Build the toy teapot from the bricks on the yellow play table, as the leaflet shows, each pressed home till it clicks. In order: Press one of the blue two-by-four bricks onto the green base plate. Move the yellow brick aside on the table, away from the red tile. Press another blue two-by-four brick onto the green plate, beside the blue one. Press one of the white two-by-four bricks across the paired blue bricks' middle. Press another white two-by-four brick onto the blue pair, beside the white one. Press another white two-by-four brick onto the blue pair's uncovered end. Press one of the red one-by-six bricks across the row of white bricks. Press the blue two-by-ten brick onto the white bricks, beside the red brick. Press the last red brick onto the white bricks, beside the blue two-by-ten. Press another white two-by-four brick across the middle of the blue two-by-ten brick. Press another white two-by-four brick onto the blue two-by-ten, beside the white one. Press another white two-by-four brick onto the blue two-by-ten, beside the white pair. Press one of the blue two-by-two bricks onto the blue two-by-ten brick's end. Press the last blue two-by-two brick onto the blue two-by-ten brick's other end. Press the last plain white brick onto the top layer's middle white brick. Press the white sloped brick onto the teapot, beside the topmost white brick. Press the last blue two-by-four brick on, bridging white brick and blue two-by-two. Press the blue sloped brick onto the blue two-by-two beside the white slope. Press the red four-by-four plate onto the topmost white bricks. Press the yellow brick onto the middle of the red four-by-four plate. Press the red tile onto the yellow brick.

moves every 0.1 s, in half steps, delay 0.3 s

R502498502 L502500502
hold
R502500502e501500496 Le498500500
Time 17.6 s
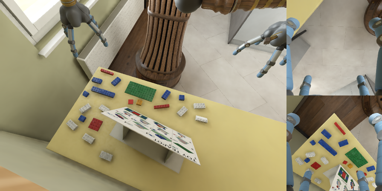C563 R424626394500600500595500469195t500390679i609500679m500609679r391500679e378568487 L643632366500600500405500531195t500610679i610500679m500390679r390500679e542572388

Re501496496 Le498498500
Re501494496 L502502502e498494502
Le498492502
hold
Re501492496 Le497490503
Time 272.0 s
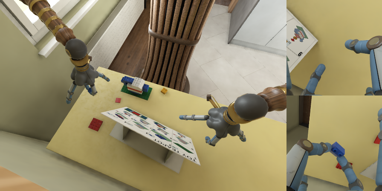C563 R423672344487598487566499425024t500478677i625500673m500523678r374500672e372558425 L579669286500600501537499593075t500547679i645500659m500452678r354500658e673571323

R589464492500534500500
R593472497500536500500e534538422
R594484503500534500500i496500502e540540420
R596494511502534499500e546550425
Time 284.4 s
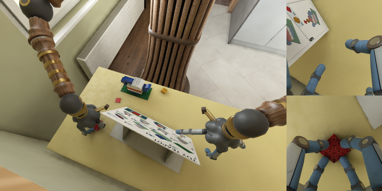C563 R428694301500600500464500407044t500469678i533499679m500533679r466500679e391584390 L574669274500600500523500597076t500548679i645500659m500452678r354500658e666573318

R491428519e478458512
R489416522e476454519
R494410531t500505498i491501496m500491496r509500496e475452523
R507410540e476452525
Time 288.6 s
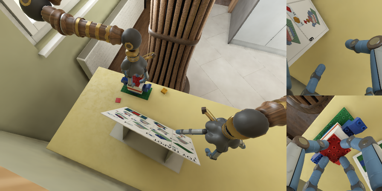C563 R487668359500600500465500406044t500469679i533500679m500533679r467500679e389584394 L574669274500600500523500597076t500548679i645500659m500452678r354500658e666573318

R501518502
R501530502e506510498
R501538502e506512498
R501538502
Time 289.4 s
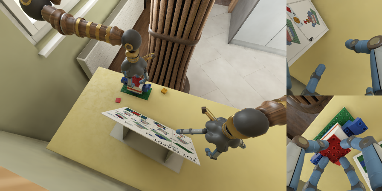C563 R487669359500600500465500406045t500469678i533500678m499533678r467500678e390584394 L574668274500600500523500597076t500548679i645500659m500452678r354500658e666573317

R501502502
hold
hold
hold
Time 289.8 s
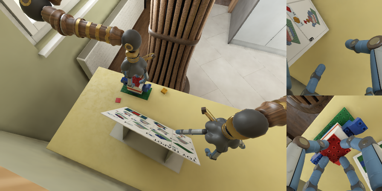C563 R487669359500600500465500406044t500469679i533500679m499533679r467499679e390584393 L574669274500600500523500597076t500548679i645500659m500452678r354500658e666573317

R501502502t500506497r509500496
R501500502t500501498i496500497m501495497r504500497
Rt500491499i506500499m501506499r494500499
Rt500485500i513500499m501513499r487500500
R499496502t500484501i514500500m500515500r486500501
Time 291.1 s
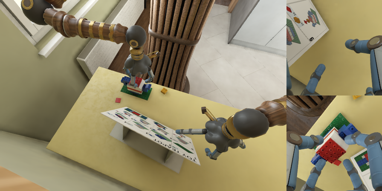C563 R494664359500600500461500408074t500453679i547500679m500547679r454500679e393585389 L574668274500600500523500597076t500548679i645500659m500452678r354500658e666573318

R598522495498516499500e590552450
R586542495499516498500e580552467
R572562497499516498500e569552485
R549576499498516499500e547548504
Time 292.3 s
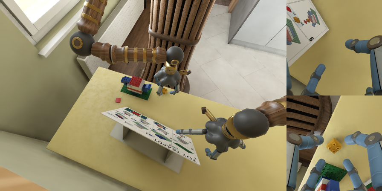C563 R532687355499600500437500422074t500453679i547500679m500547679r454500679e430612370 L574668274500600500523500597076t500548679i645500659m500452678r354500658e666573317

hold
R499518502t500505500i494500500m500494500r505500500
R497536503t500511500i488500500m500488500r511500500
R497532503t500512500i487500500m500487500r512500500
R498520501t500512500i487500500m500487500r512500500
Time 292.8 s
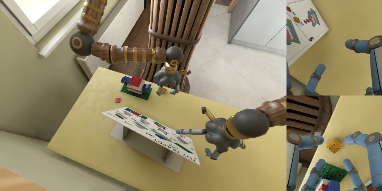C563 R532688356500600500437500422074t500453679i547500679m500547679r454500679e430612371 L574668274500600500523500597076t500548679i645500659m500452678r354500658e666573318

Rt500512500i487500499m500487499r512500500
Rt500512500i487500499m500487499r512500500
Rt500512500i487500500m500487500r512500500
Rt500503499i496500498m500496498r505500498
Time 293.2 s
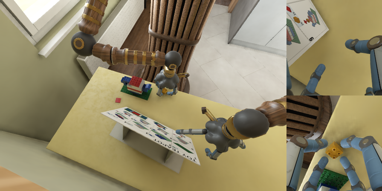C563 R532694356500600501437500422046t500467679i533500679m500533680r466500679e430614373 L574668274500600500523500597076t500548679i645500659m500452678r354500658e666573318

R499500502t500511493i483500490m500482490r517500490
R499500502t500522485i469500478m500468477r531500478
R499488502t500521487i470500480m500469480r530501481
R499472502t500519489i472500483m500472482r527501484e495488489
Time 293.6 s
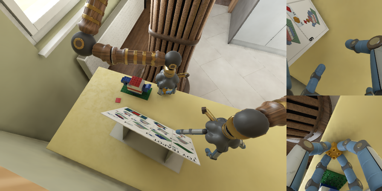C563 R532694356500600500437500422028t500476679i524500679m500524680r475500679e430614373 L574668274500600500523500597076t500548679i645500659m500452678r354500658e666573317

R490454503498496501500e488478487
R480440503498492501500e478472489
R466426505500490500500t500520488i471500481m500470481r529500482e464460491
R454418505500488500500t500523486i467500478m500466477r532500479e454450492
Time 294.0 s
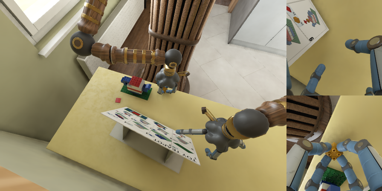C563 R532690356500600500437500422025t500478677i522500677m500522678r477500677e430613372 L574669274500600500523500597076t500548679i645500659m500452678r354500658e666573317

R450416506502484499500t500525483i464500474m500463473r536500475
R444418507502484501500t500527483i462500473m500461472r537500474
R434428508501484502500
R422444509501484502500t500526483e429440528
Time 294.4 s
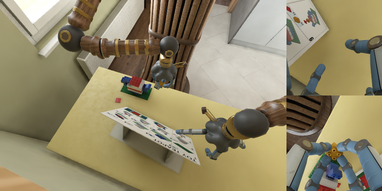C563 R524673356500600499444500417025t500478677i522500677m500522678r477499677e422604370 L574669274500600500523500597076t500548679i645500659m500452678r354500658e666573317

R411468508502484501500e418444548
R405494510502486501500e418452564
R411514508500486500500e428460570
R421526507500488500500e443466564
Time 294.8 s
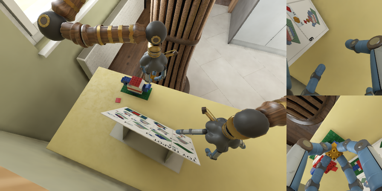C563 R508659358500600499455499411024t500478677i522500677m500522677r477500677e408592374 L574668274500600500523500597076t500548679i645500659m500452678r354500658e666573318

R441526506501492502500
R464518506
R485508504t500524485i465500476m501464475r534500477
Rt500519489i472500482m501471481r527500483
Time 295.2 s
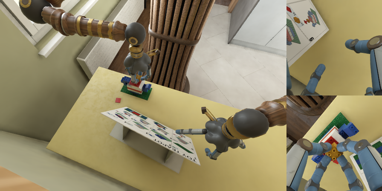C563 R490663359500600499464500407024t500478677i522500677m500522677r477500677e392583389 L574668274500600500523500597076t500548679i645500659m500452678r354500658e666573318

Rt500518489i473500483m501472482r526500484
hold
R498500501
R500506500
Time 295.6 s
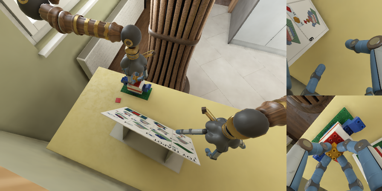C563 R487665359500600500465500406025t500478677i522500677m500522677r477500677e389582393 L574668274500600500523500597076t500548679i645500659m500452678r354500658e666573318

R502512499
R500512500
R498506501
R498502501
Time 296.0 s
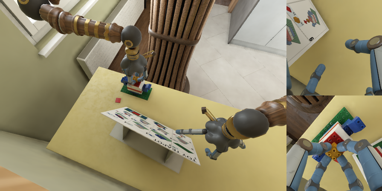C563 R487666359500600500465500406025t500478677i522500677m500522677r477499677e389582393 L574668274500600500523500597076t500548679i645500659m500452678r354500658e666573318

R496502499t500521487i469500480m501468479r530501481
R498502499t500524485i465500476m501464475r533501478
R502502499500500500500t500527483i462500473m500461472r537501475
R503502503
R502502506
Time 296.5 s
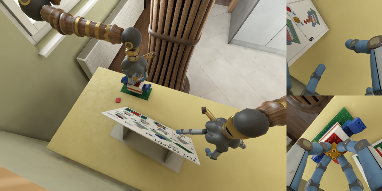C563 R487667359500600500465500406025t500478677i522500677m500522677r477499677e389583393 L574668274500600500523500597076t500548679i645500659m500452678r354500658e666573318

R500502506
R496502507
R495502504
R496502499
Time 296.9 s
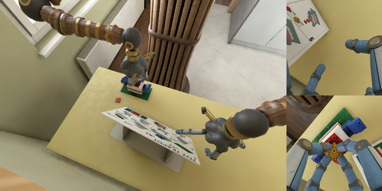C563 R487667359500600500465500406024t500478677i522500677m500522677r477500677e390583393 L574669274500600500523500597076t500548679i645500659m500452678r354500658e666573318

R498504499
R501506502
R501510502
R501516502
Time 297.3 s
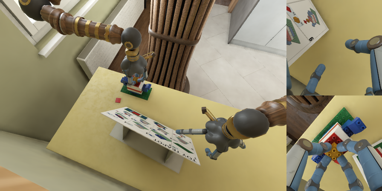C563 R487667359500600500465500406024t500478677i522500677m500522677r478500677e389583394 L574668274500600500523500597076t500548679i645500659m500452678r354500658e666573318

R501516502
R501514502i462500473r538500473
R501516502
R501514502
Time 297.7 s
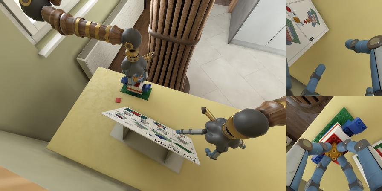C563 R487668359500600500465500406024t500478677i521500677m500522677r477500677e390584394 L574668274500600500523500597076t500548679i645500659m500452678r354500658e666573317

R501510502
R501504502
hold
R501504502
hold
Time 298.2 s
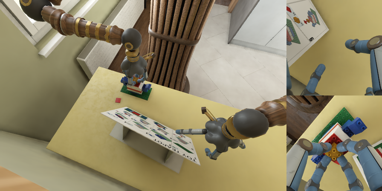C563 R487668359500600500465500406024t500478677i522500677m500522677r477500677e390584393 L574669274500600500523500597076t500548679i645500659m500452678r354500658e666573317

hold
Lt500503501m500496501
Lt500518505m500482505
Lt500540505m500460505
Lt500548501m500452501
Lt500543496m500454496
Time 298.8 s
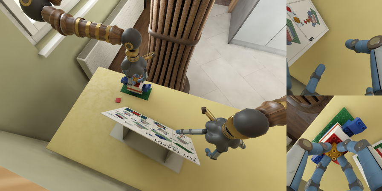C563 R487668359500600500465500406024t500478677i522500677m500522677r477500677e390584393 L574668274500600500523500597079t500550679i645500659m500451679r354500658e666573318

Lt500525495
Lt500513496
hold
hold
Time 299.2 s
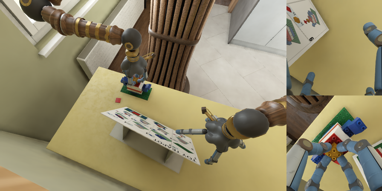C563 R487668359500600500465500406024t500478677i522500677m500522677r477500677e390584393 L574668274500600500523500597185t500603681i645500659m500398682r354500658e666573318

Lt500499500
Lt500499500
Rt500514492i479500488m500479488r521500488 L497488505t500490500m500506499
R501502502t500499500i499500500m500499500r501500500 L494472510t500487500m500511499
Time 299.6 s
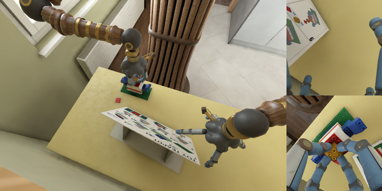C563 R487668359500600500465500406024t500478677i522500677m500522677r477500677e390584394 L574668274500600500523500597195t500611678i645500659m500390679r354500658e666573318

R501500502i501500500m500501500r499500500 L482460526t500488500m500511499e495478489
Rt500499500i501500500m500501500r499500500 L464454549500498500500t500492500m500511500
Rt500499499i501500499m500501499r499500499 L448460568t500495500m500512500
R499498502t500498499i502500499m500502499r498500499 L440474581t500496500m500512500
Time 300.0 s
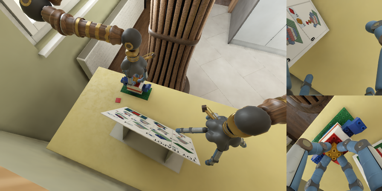C563 R487668359500600500465500406027t500476678i523500678m500523678r476499678e390584394 L573665275500600500522500597181t500599679i645500659m500399679r354500658e666572317

R499486502t500494500i506500500m500506500r495500500 L435486587502498499500t500495500m500512500e461514473
R499468502t500494501i508500501m500507501r494501501 L435496587t500493500m500512500
R481460507i506500502e482470511 L437498586t500492500m500512500
R451468518t500498501m500503501e462456544 L435498589500498500500t500492500m500512500
